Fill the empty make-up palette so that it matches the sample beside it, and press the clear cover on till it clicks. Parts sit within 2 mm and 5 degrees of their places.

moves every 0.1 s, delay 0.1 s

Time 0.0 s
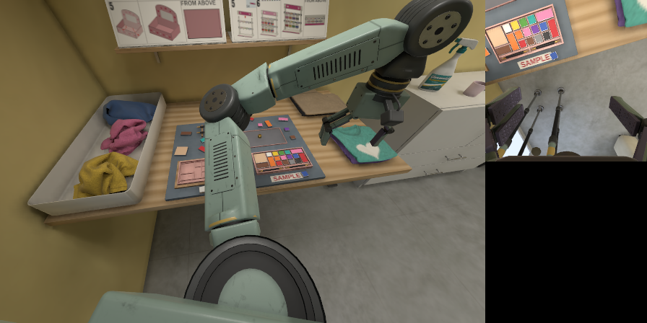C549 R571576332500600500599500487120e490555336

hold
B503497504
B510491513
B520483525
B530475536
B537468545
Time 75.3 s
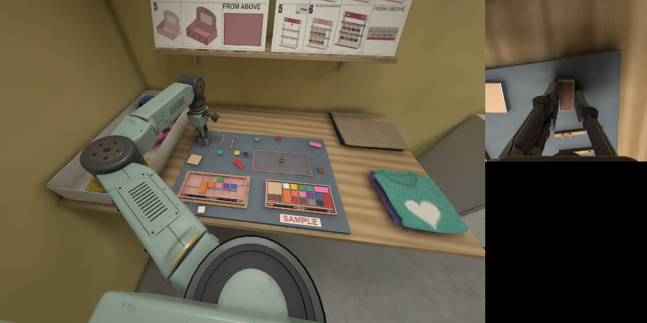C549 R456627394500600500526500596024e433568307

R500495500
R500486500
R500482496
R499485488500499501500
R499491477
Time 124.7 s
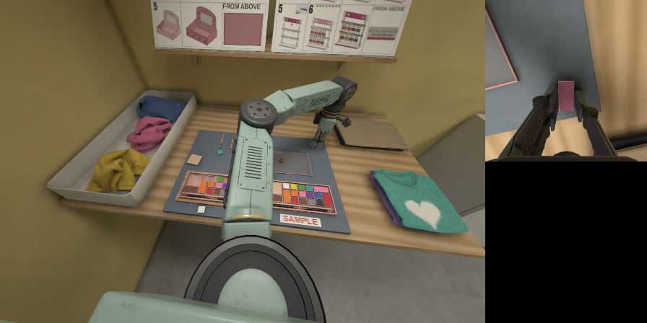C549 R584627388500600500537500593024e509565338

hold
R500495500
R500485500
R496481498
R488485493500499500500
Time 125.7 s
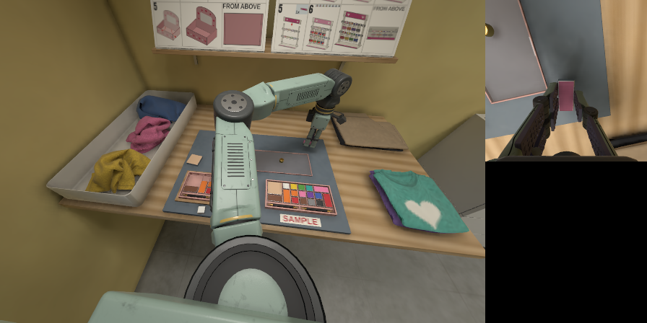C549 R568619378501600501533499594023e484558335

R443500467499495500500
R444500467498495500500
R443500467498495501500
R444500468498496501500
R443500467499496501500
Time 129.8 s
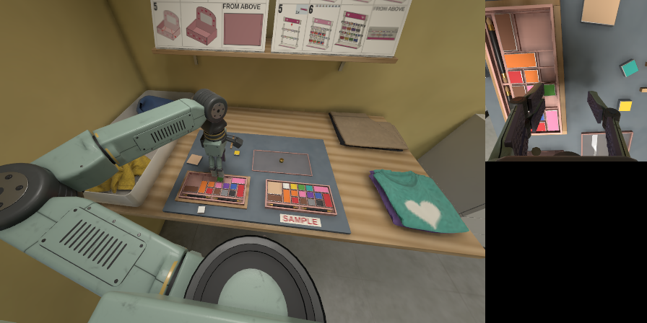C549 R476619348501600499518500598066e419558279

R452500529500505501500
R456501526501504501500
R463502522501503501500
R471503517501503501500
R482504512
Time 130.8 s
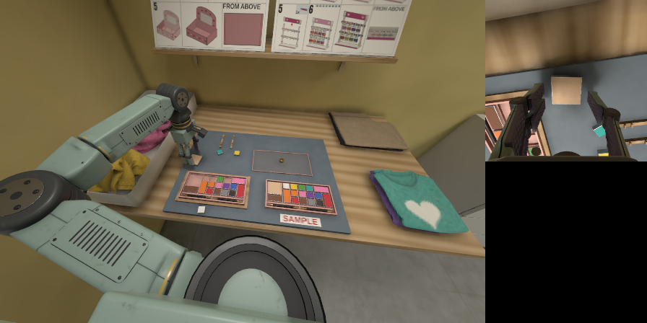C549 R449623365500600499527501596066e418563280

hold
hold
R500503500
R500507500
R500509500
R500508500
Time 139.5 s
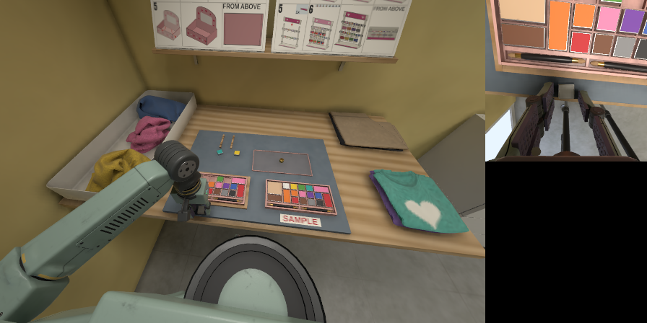C549 R465627307499600500600501497038e413577234

hold
hold
hold
hold
hold
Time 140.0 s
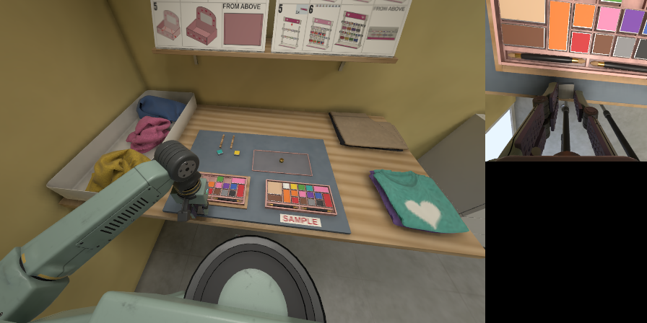C549 R465627307499600500600501497024e413577234

hold
hold
R501495500
R501486500
R500482507500501500500
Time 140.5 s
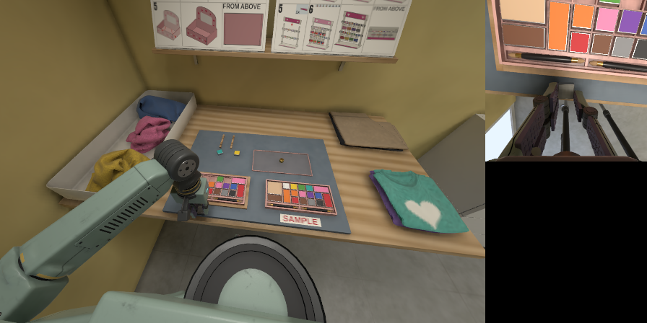C549 R465624307499600500600501497023e413576234

R499486519500502499500
R499491536500503499500
R498494554500504500500
R499498558500505500500
R499501551501504500500
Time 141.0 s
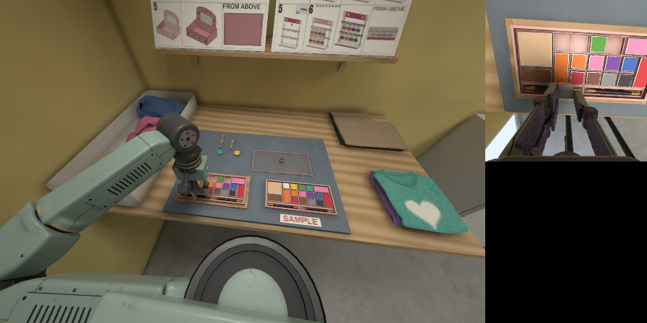C549 R465620324500600499600500492023e412572249

R499502536502503500500
R499504522
R500506512501501500500
R500507505
R500505500
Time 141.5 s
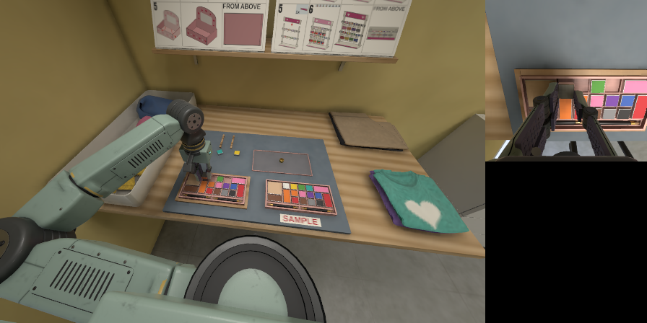C549 R464622339501600500599499488023e413572265

R500503499
hold
hold
hold
R499502500
R499504500500500501500
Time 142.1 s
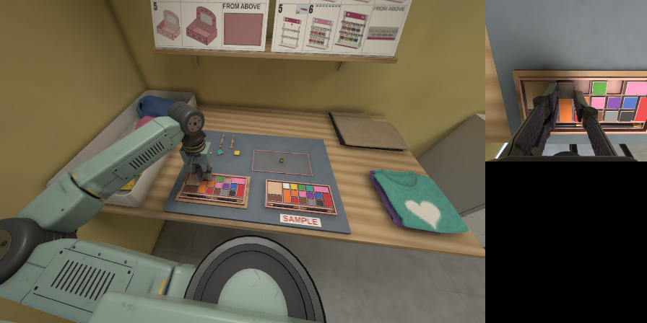C549 R464623338501600500599499488023e413573265

R500505500
R500505500
hold
hold
hold
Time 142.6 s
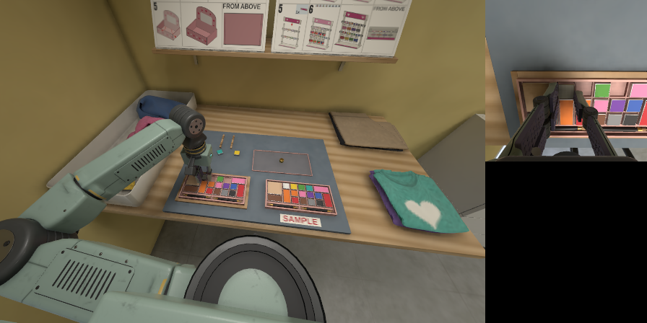C549 R464625338500600500599500488023e413574265

R501499499
hold
hold
R500501500
hold
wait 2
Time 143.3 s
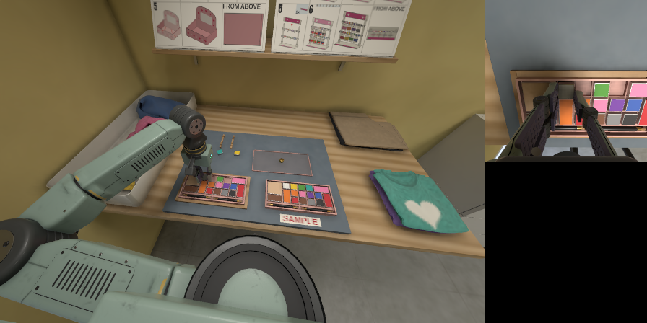C549 R464625338500600500599500488023e413574265

R500500500500500500510
R500500500500500500506
hold
hold
R500495500
R500485500
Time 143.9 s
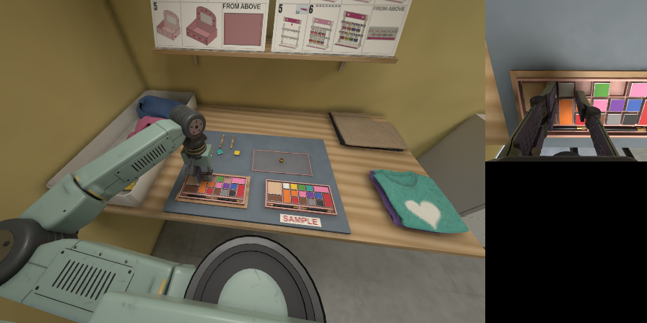C549 R464625338500600500599500488029e413574265

R505483505500500500508
R512490514
R522496526500501500500
R532498539
R540499547500502500500
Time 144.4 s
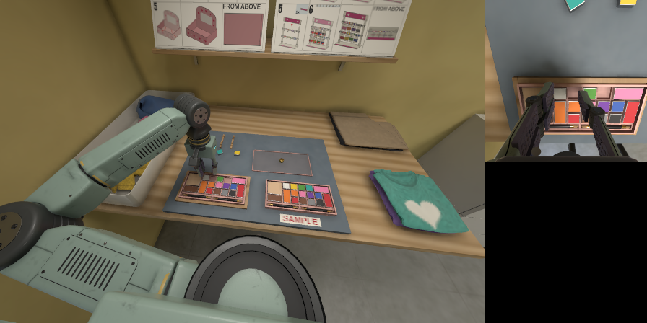C549 R469619344500600500599500487037e415570273

R544500552
R540502546501501500500
R532503537501501500500
R522504526
R514505517
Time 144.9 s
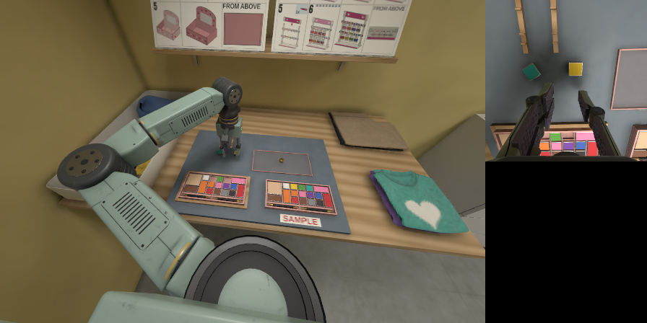C549 R490620368500600499599500485037e429568302

R507507508
R502507503
R500506501
hold
hold
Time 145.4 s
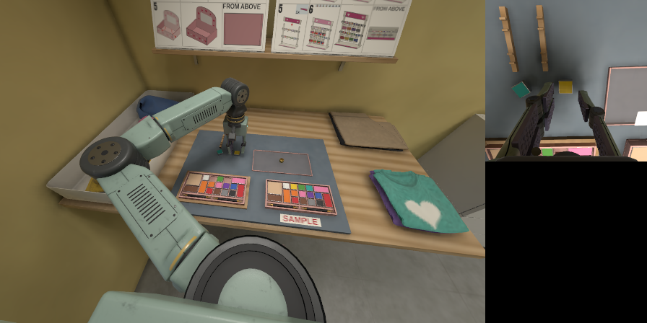C549 R494623373500600500599500485037e433569306

hold
R500503499
R499507499
R499509499
R500508500
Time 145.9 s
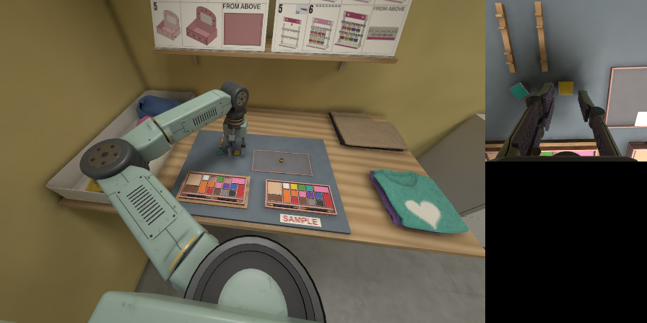C549 R493625372500600500599500485037e432570306

R500506500
R500504500
hold
hold
hold
R500500500501500499463
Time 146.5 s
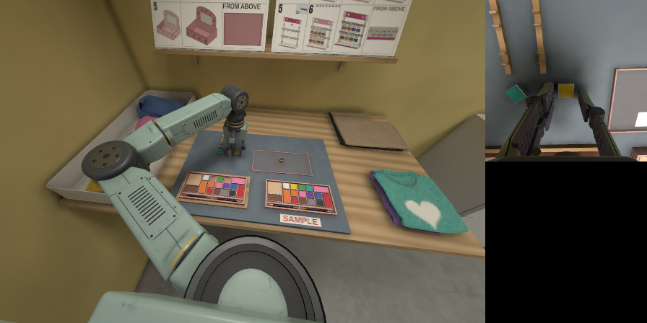C549 R493627372500600500599500485037e432571306

hold
R500500500500500500500
hold
hold
hold
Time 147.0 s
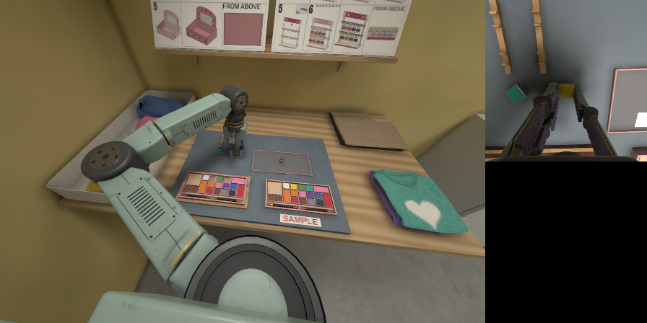C549 R493627372500600500599500485024e432571306

hold
hold
R500495500
R500485500
R497481495
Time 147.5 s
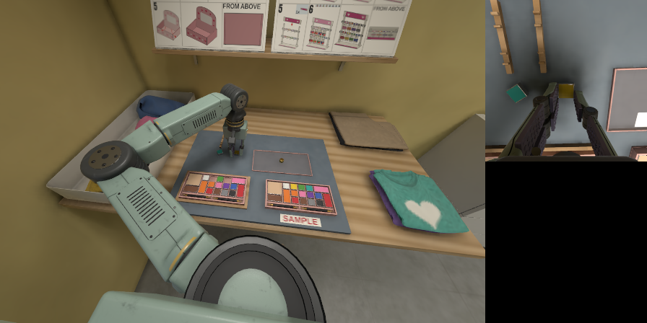C549 R493626372500600500599500485023e432571306

R491485486
R483491473500499500500
R474494461
R469496452499499500500
R467498447499499500500
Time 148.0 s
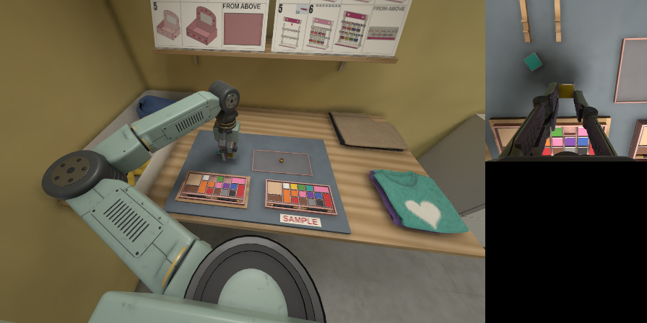C549 R485619359500600501599500486023e425568295

R469500451499499500500
R475502461499499500500
R483504473
R489506483
R494506491
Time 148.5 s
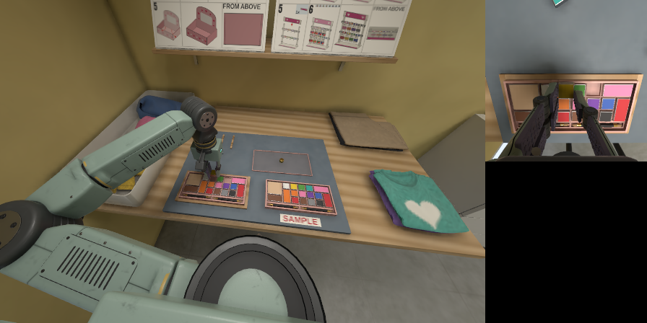C549 R472620339500600501599500488023e415570270

R498507496
R500506499
hold
hold
hold
R500502501500499499500
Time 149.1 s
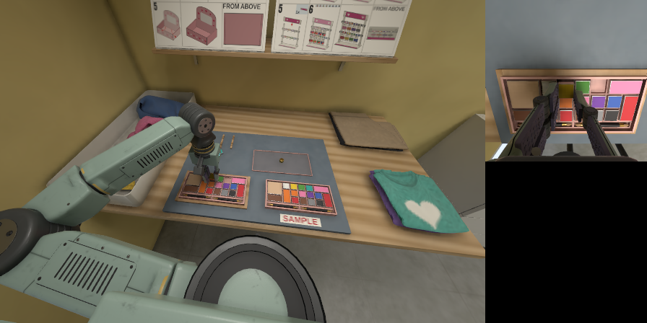C549 R471623337500600500599500487023e414571268

R500505501
R499506501
R500505500
hold
hold
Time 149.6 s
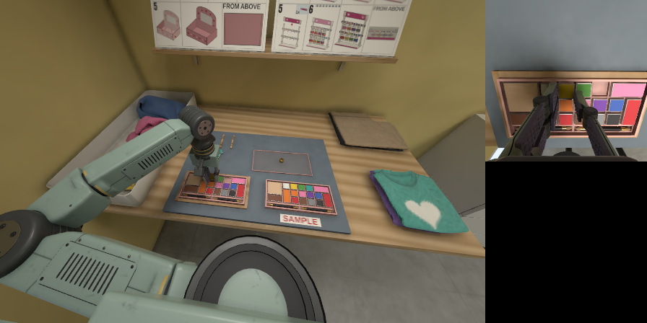C549 R471625337501600500599499488023e414573268

hold
R500500500500500500510
R500500500500500500506
hold
hold
R500495500
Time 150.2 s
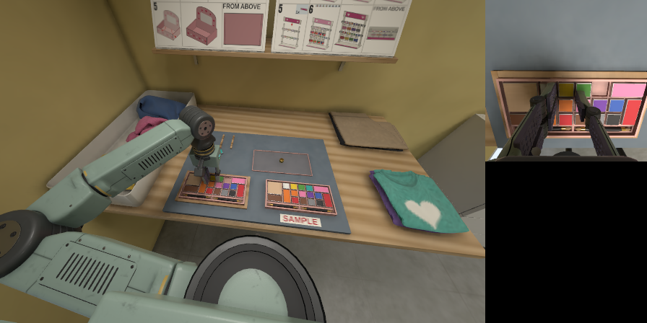C549 R471625337501600500599499488029e414573268

R500485500
R500483505500498501508
R501489515499494501500
R503496528499489500500
R505499542500484500500
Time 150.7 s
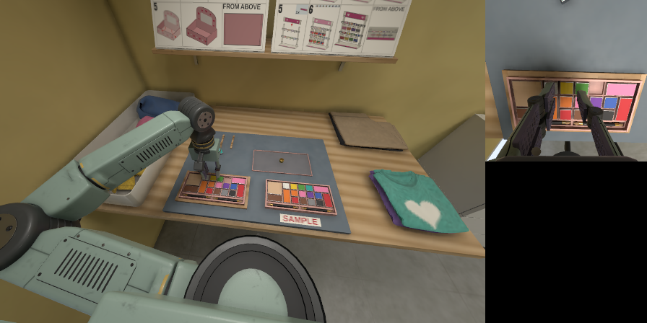C549 R471619340500600500600500492037e415569271

R506499551500480500500
R506500556500478500500
R505501551500480501500
R504503541501484501500
R503504528501488501500
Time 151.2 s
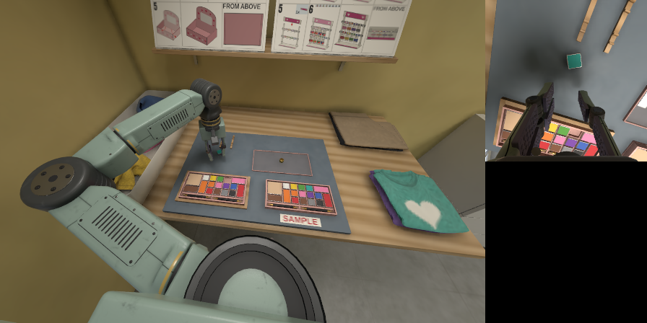C549 R474619365500600498597500526037e424566292

R502506518501492500500
R501507509
R500507503501499500500
R500505500
hold
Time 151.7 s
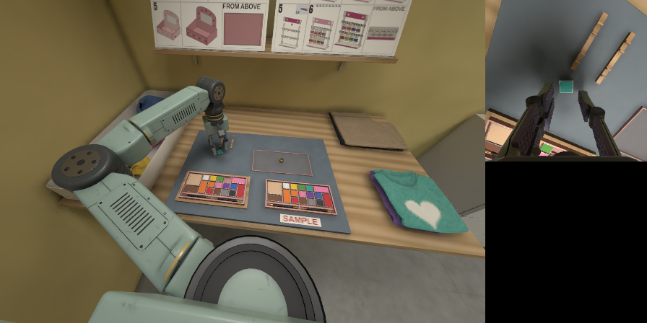C549 R475622374500600499593500538037e427567298

R500501500
hold
hold
R500503500
R500507499501500500500
R500509499
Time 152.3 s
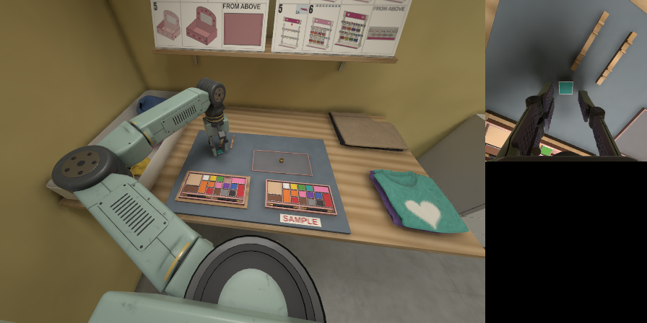C549 R475623374500600499593500538037e427568298

R500508500
R500506500
R500504500
hold
R500501500
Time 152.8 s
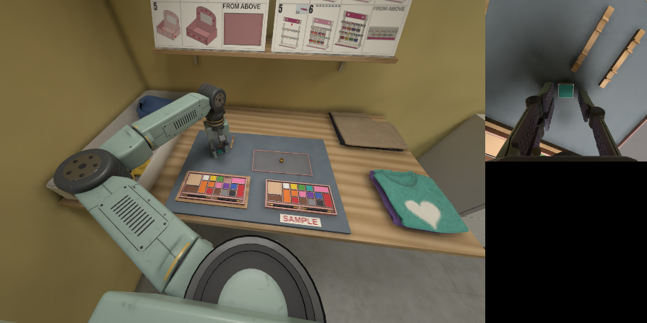C549 R475627374500600500593500538037e427569298

hold
hold
hold
R500500500500500500463
hold
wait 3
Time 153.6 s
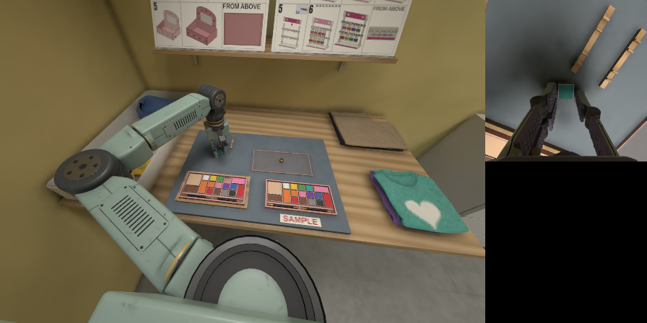C549 R475627374500600500593500538024e427570298

hold
hold
hold
R500495500
R500485500
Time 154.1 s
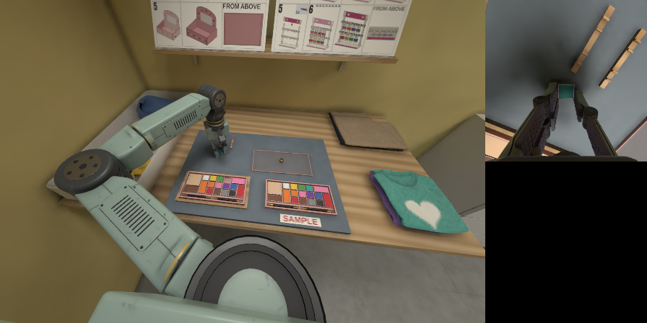C549 R475627374500600500593500538023e427569298

R501481495500502500500
R504485485500506500500
R507490471500511500500e490498483
R511494457499516500500e486501476
R514496447499520500500e484503471
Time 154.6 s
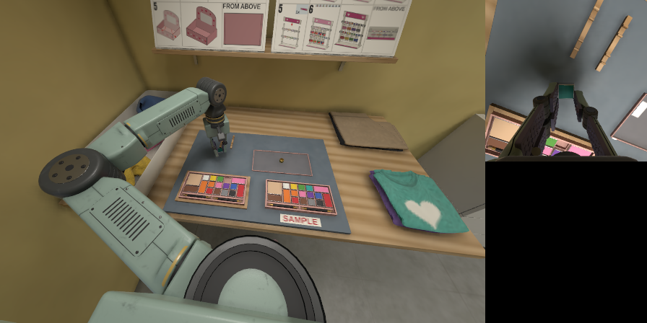C549 R477620365500600501596500527023e423567291

R515498442499522500500
R513500447499520500500
R511502457499516500500
R508505469498512499500
R505506482498507499500
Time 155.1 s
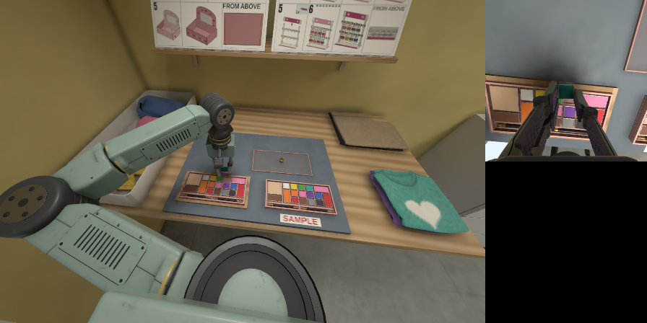C549 R484619339499600501600501493023e417568278

R503507491499504500500
R501507497
R500505499
hold
R500501500
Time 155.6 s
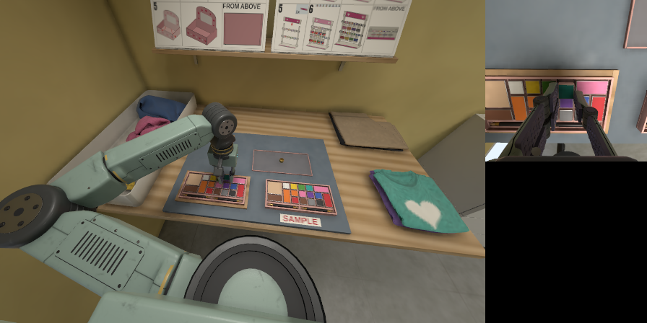C549 R485622336499600500599501488023e417570277

hold
hold
hold
R500502500
R500504501500500499500
R500505501
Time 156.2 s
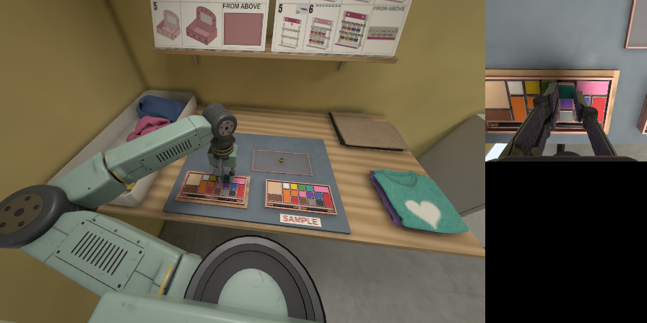C549 R485623336500600500599500488023e417570277

R500505500
hold
hold
hold
R500500500500500500510
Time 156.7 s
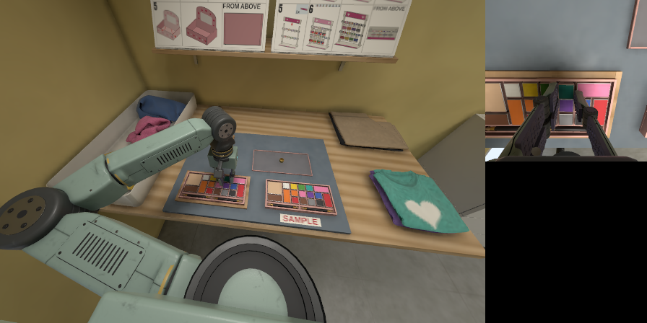C549 R485625336500600500599500488023e417571277

R500500500500500500506
hold
hold
R500495500
R500485500
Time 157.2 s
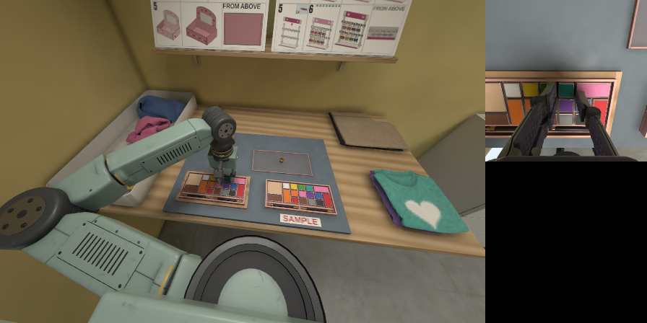C549 R485625336500600500599500488029e417571277

R505481502500500500504
R513485505
R523491510
R534494514
R545495519
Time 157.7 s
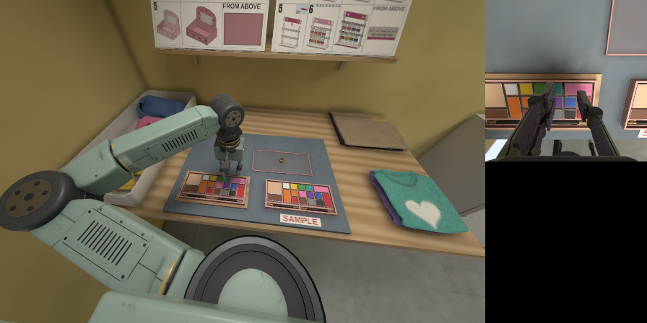C549 R492617339500600500599500488033e419567283

R554497523
R559499525
R560500525
R557500523
R551500521
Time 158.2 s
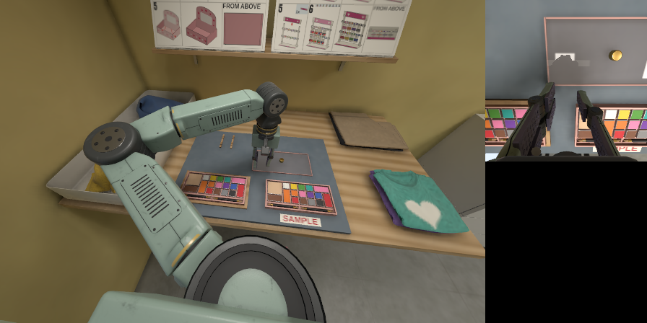C549 R524616352500600499599500488033e442562315

R543500518501500500500
R534500514
R523500510
R513500506
R507500504
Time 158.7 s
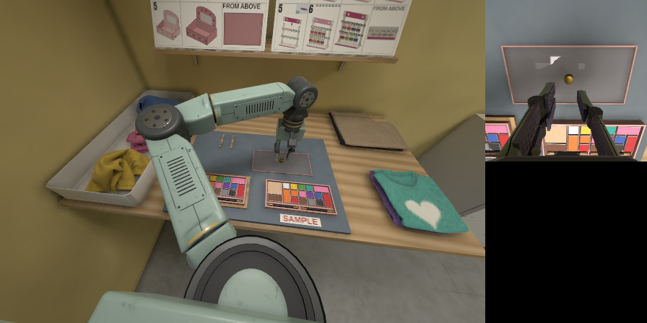C549 R540616358499600500599501488033e456561325

hold
hold
hold
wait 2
R500504504
R500508507
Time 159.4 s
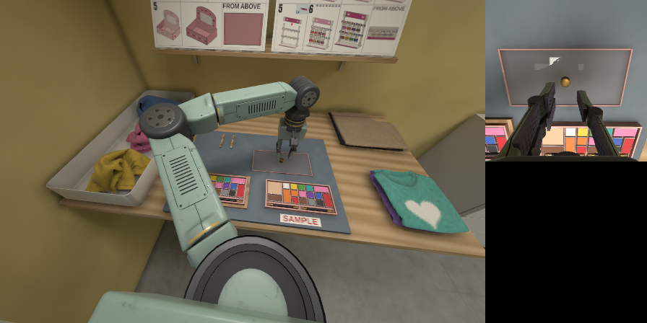C549 R541616359500600500599500488033e457561325

R500508507
R500506505500499500500
R500510503
R500517501
R500517500
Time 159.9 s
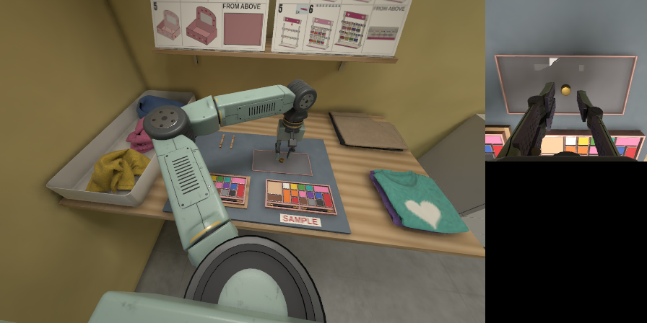C549 R541622362500600500599500489033e458564327

R500512500
hold
hold
hold
hold
R500500500500500500467
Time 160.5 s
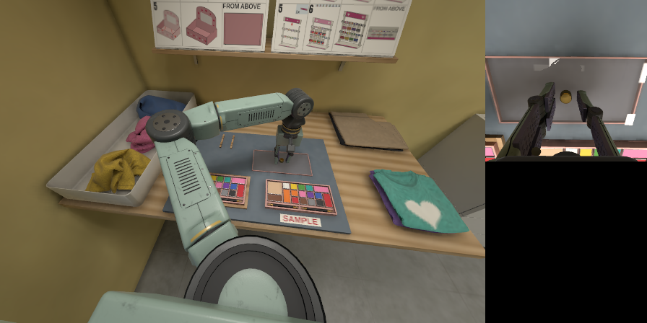C549 R541626362500600500599500489033e458565327

hold
hold
hold
hold
hold
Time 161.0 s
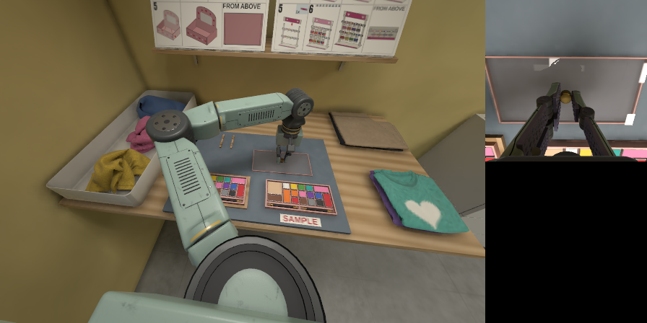C549 R541626362500600500599500489016e458565327

hold
hold
R500498500
R500490500
R498481499
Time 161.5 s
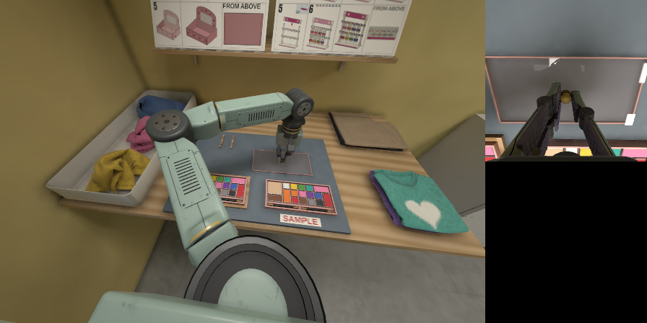C549 R541625362500600500599500489016e458565327

R492482496
R483488492
R472494487
R462496483
R451497478
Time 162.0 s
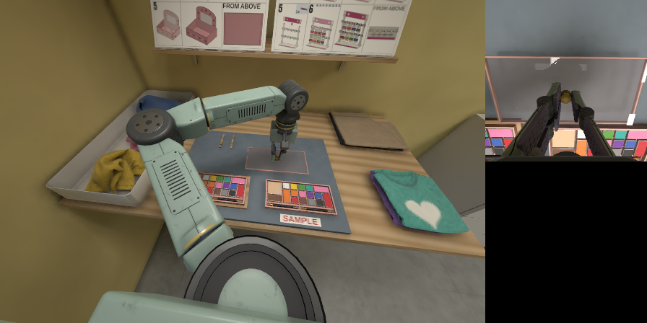C549 R532618358500600500599500489016e451562322

R444498474
R442499473499501500500
R442500473
R442500473
R442500473
